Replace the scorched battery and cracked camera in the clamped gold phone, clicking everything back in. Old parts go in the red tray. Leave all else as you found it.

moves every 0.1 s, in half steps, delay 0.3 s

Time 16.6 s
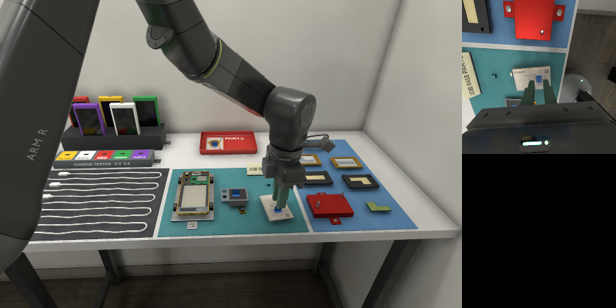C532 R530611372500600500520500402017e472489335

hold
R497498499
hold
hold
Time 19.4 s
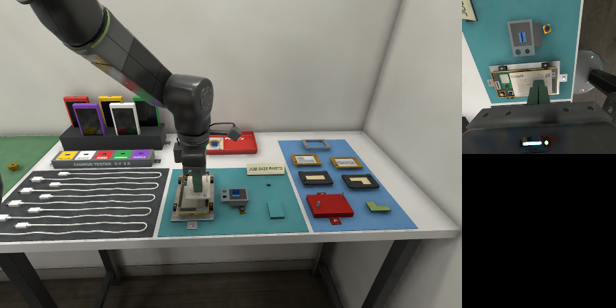C532 R479607379501600500506500400000e443477335

hold
R499502498
R499506498
R499506498
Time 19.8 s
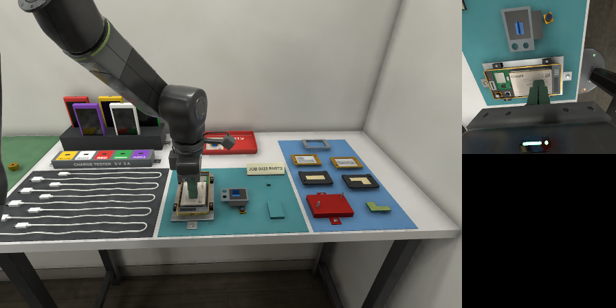C532 R479610379500600500505500400000e443478336

R501504497
R498504496
R496506497
R496512497
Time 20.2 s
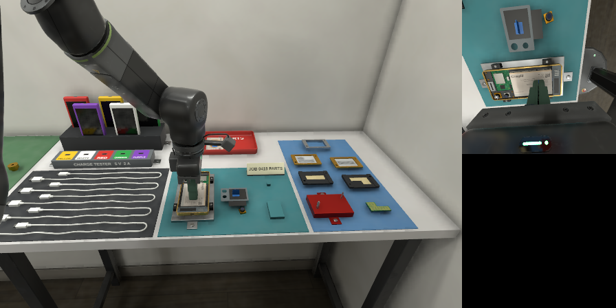C532 R479612379500600500505500400000e444478337

R499518498
R499520498
R498516496
R498508496
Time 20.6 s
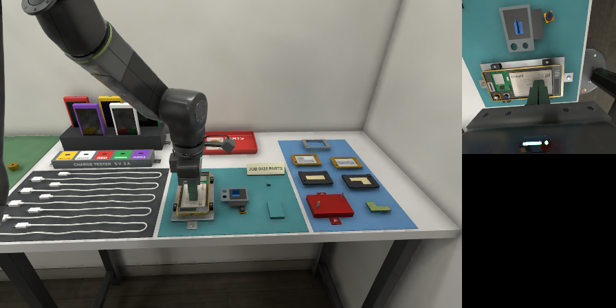C532 R479612379500600501505500400000e444478338

R498498496
R498496496
hold
R498498496
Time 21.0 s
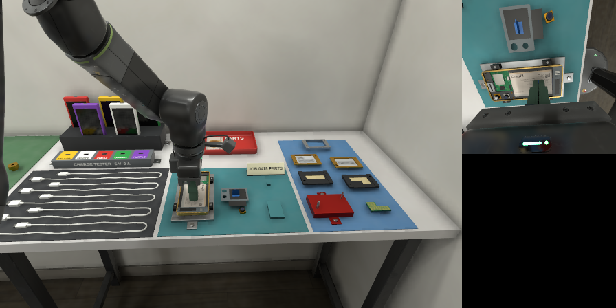C532 R479612379500600500505500400000e444479337

R498500496
hold
hold
R499498498
hold
hold
hold
R499498498500500500517
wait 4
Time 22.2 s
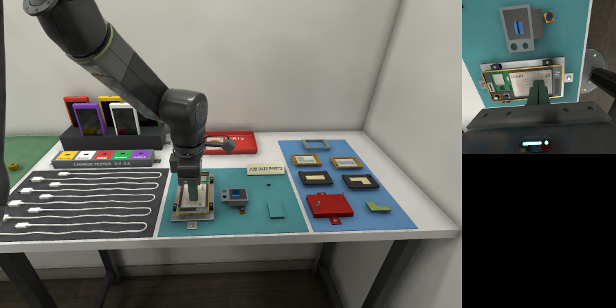C532 R479612379500600500505500400000e444479337

hold
R497490499
R497468499500498500500
R496454505500486500500
R492464515500464500500
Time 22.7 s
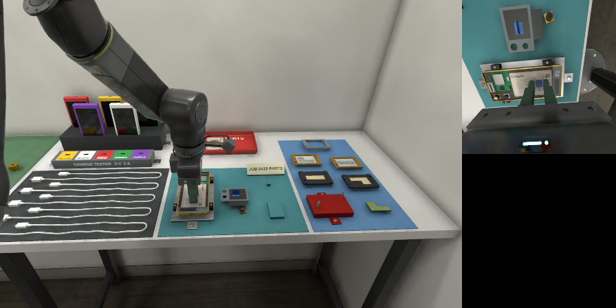C532 R479612379500600500505500400017e444478337

R490480528500444500500
R488492533500436500500
R488498533500434500500
R488498533500436500500
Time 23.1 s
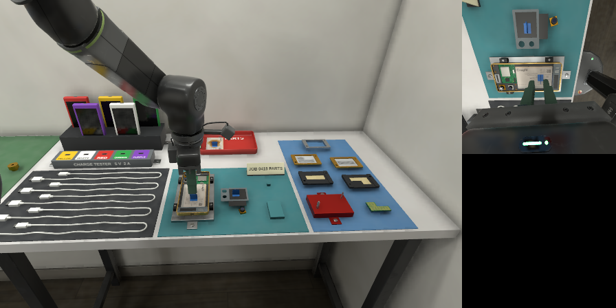C532 R478605382500600500523500403017e441476334

R488498533500436500500
R489498535500434500500
R488500533500434500500
R488500533501436502500
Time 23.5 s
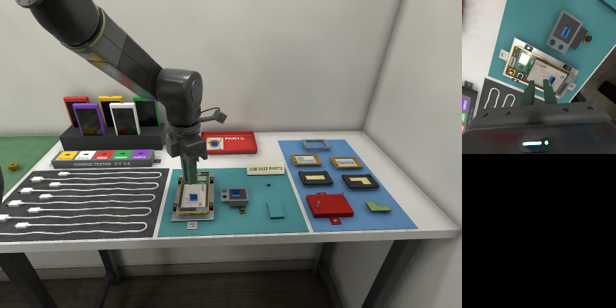C532 R475604389500600500565500424017e440478338

R488498533501436502500
R488500533500434500500
R489506531502440499500
R491520522502454499500
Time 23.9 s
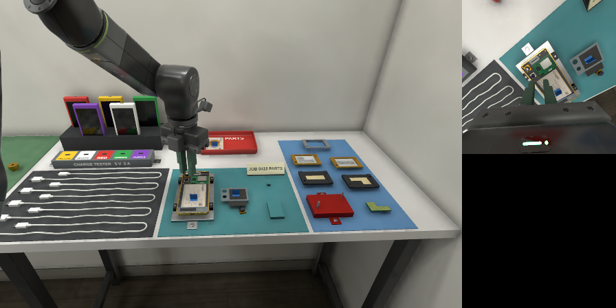C532 R473604397500600500593500464017e439480342

R493526513500470500500
R497516506
hold
hold
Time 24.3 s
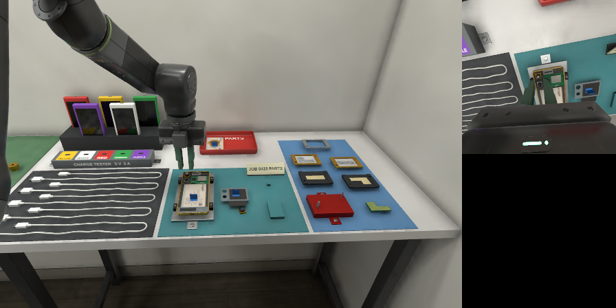C532 R471607403500600500600500502017e439483346

R499510498
R501522497
R501518497
R499506498
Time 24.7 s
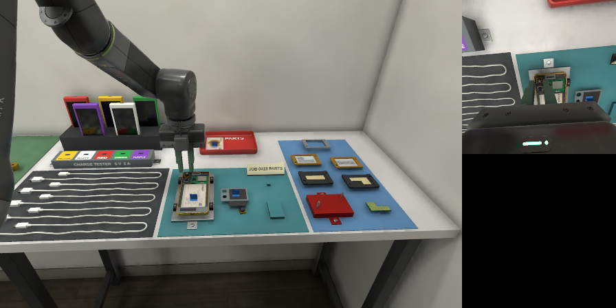C532 R471609404500600500600500505017e439484347

hold
hold
R499498498500500500483
hold
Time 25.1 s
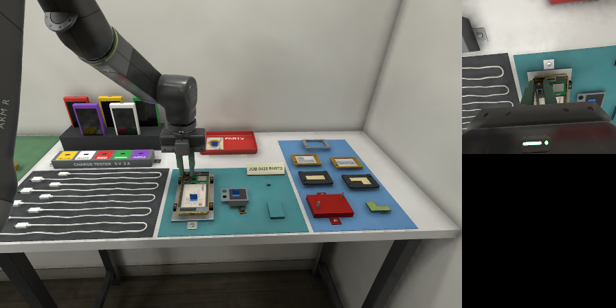C532 R471612403500600500600500505017e439485349

hold
hold
hold
hold
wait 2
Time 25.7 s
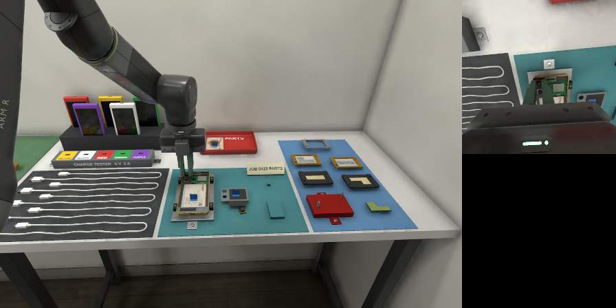C532 R471612403500600500600500505010e439485349

R499488498
R500474500
R507458510
R520454526
R540468551
R557488574500502500500
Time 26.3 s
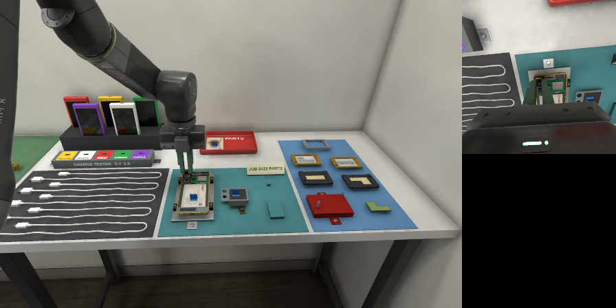C532 R471609404500600500600500505010e439484348

R565498586
R566500588502502499500
R565498586
R565500586
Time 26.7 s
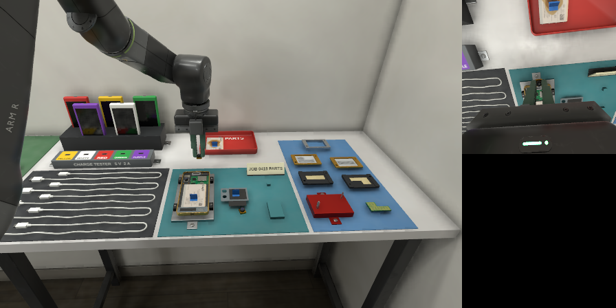C532 R482603419500600499600500504010e444491354

R565506586502502499500
R560516581
R543538561
R526556536
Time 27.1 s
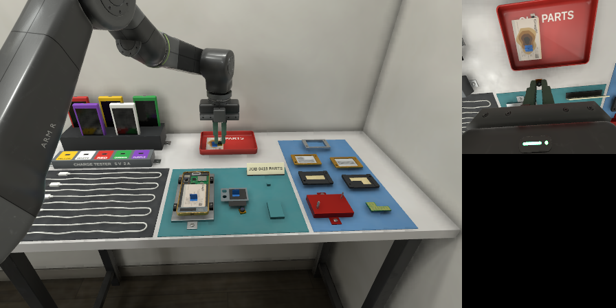C532 R496604438500600499600500503010e452507366

R512550514
R502530504
R497512499
hold
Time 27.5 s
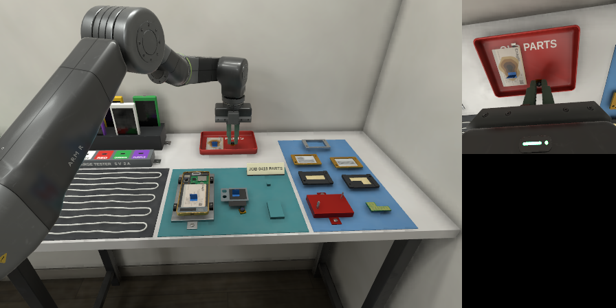C532 R503614447500600500600500503010e457522373

hold
R498498496500500500510
R498498496500500500507
hold
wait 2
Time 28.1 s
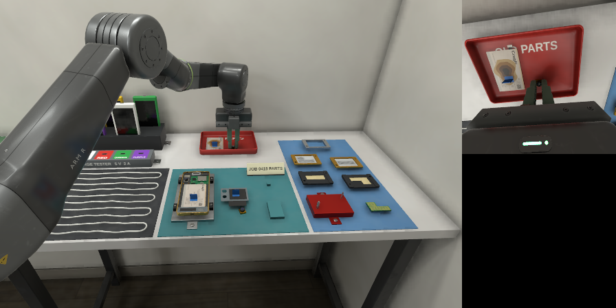C532 R503616447500600500600500503010e457522374

hold
R497494499
R499472498
R500448491
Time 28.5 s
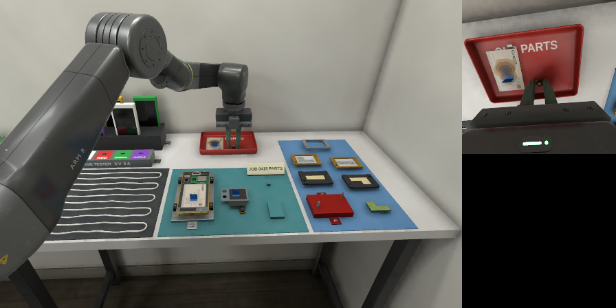C532 R503616447500600500600500503017e457522374

R500444457500496500500
R502456420500490500500
R505474396500488500500
R506490389500488500500
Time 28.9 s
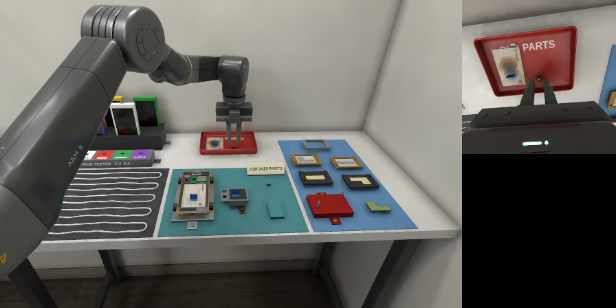C532 R503608444500600500600500504017e457516370

R506498386500488500500
R505498385500486500500
R505498385498486501500
R505498385497488499500
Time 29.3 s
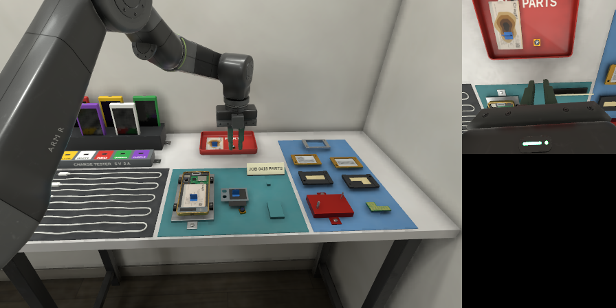C532 R505605421500600501599500513017e457499357

R506498386499488498500
R506498386500486500500
R505498387500486500500
R506502393498488501500
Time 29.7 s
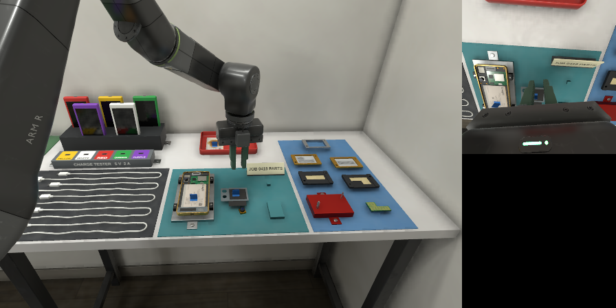C532 R507605397500600500597500522017e457487344

R502516422497492499500
R500528457499496498500
R498522483500498500500
hold
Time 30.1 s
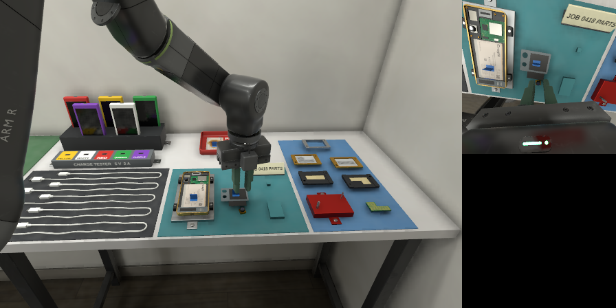C532 R509606376500600500595500531017e459481334

hold
hold
hold
hold
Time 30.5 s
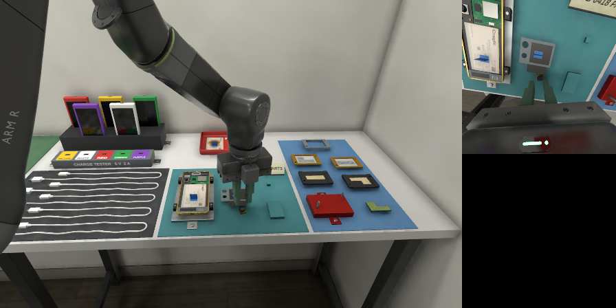C532 R509609374500600500595500532017e460482334

hold
R498498501
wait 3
R499512498
R499526498
R499532498
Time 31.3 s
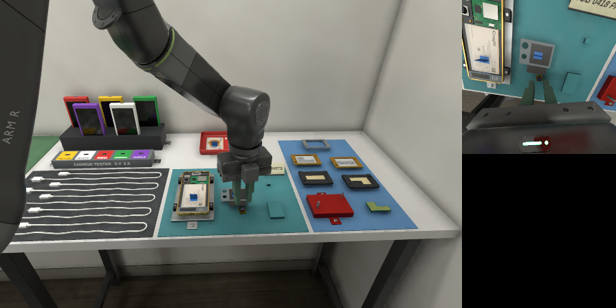C532 R509609374500600500595500532017e460482335

R498526496
R498514496
hold
hold
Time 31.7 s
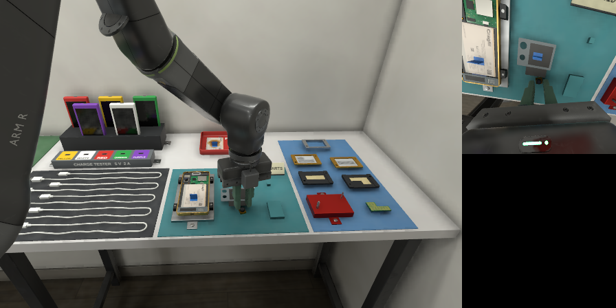C532 R509615374500600500595500532017e462485338

R497498499
R497498499500500500483
hold
hold
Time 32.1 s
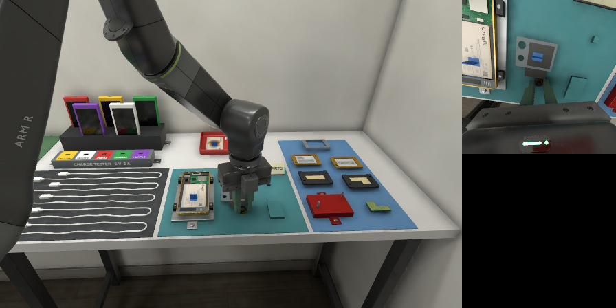C532 R509616374500600500595500532017e462485338

hold
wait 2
R499494498
R497472499
R493446504
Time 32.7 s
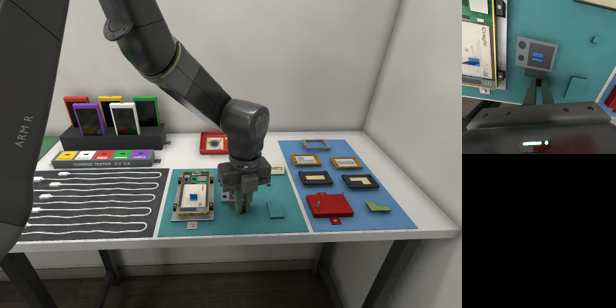C532 R509616374500600500595500532010e462485338

R468438521500506500500
R441446542500512500500
R421468561499516498500
R413488567500518500500
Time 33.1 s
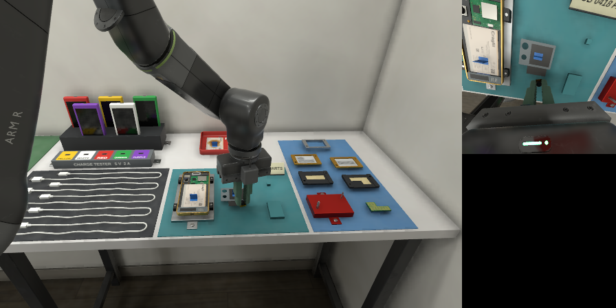C532 R506607376500600500595500530010e458481334

R410500569501518502500
R408500570501518502500
R408502570500518500500
R416508564500516500500
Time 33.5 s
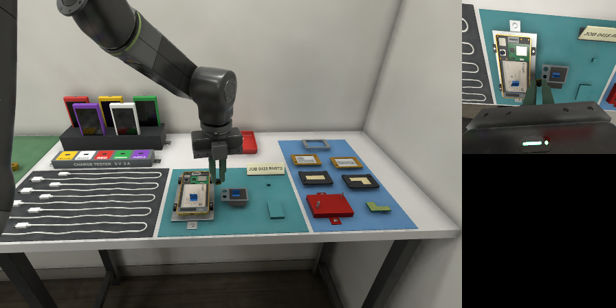C532 R489603390500600500598500518010e447480338

R442526544503512501500
R472540519
R491528505
R497510499500500500500
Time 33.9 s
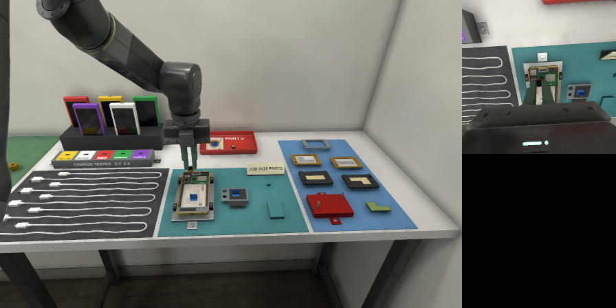C532 R472606403500600500600500506010e439482345

hold
hold
hold
hold
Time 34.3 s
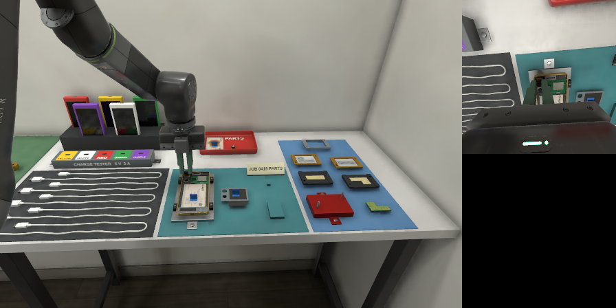C532 R471610403500600500600500506010e439484348

hold
R501498497
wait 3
R500502500
R498506501
R500506500
R499504498
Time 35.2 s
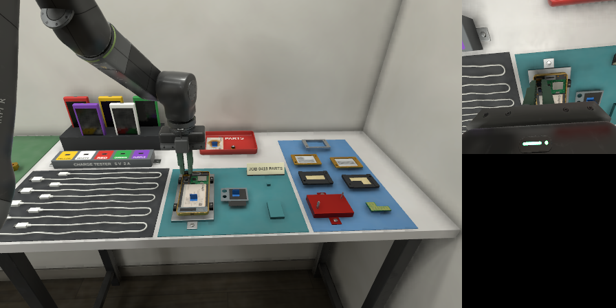C532 R471610403500600500600500506010e439484348

R498504496
R496506497
R499510498
R499514498
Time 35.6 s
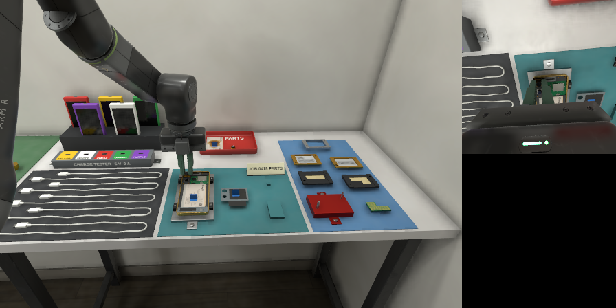C532 R471612404500600500600500506010e439485349

R499514498
R499512498
R499506498
R499498498
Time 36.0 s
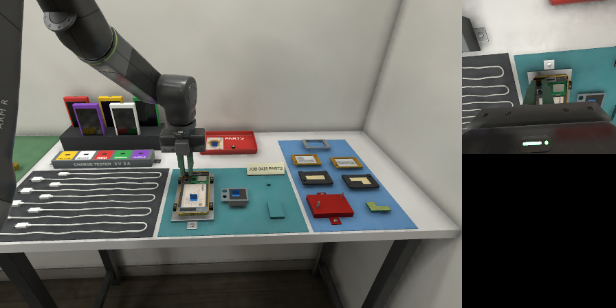C532 R471612404500600500600500506010e439485349

hold
hold
hold
R499500498
hold
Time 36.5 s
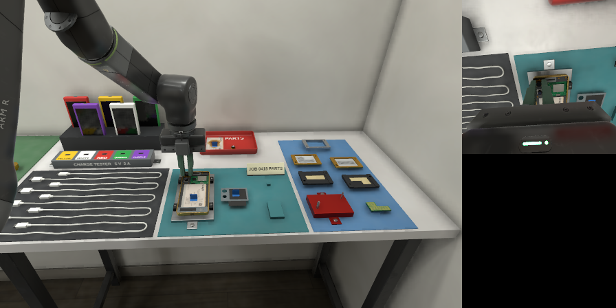C532 R471612404500600500600500506010e439485349

hold
R499500498500500500510
R499500498500500500507
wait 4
R499486498500502500500
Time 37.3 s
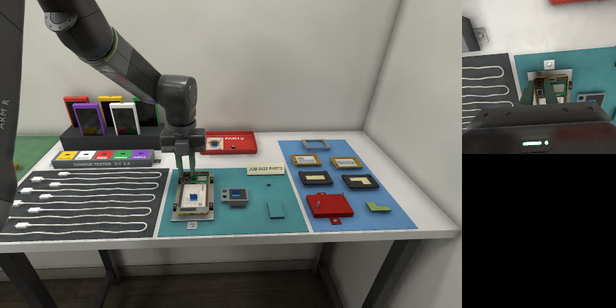C532 R471612404500600500600500506017e439485349

R501462497
R513454491500518500500
R532468483500542500500
R544488477500558500500
R548496475500564500500
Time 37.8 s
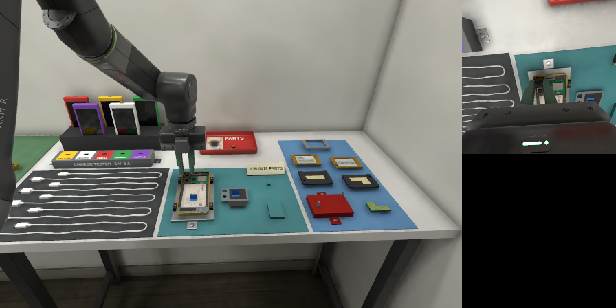C532 R471607403500600500600500504017e439483345

R547498473500566500500
R547498473500566500500
R547500473499566498500
R548500475499564498500
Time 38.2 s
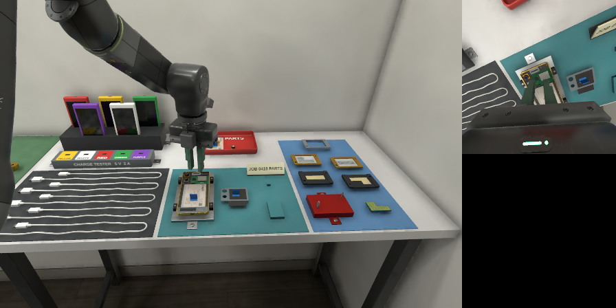C532 R481605399500600500592500462017e444482343

R548498475500564500500
R547498473500566500500
R547498473500566500500
R548500475501564497500
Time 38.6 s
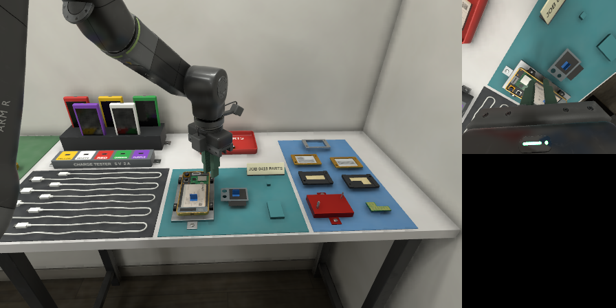C532 R491605394500600500564500423017e450483341

R541506479501556497500
R529520483500542500500
R517522489500526500500
R506512495
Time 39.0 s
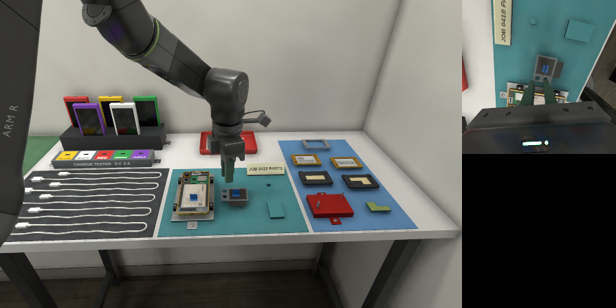C532 R502605389500600500521500402017e455483340

hold
R496498497
hold
hold
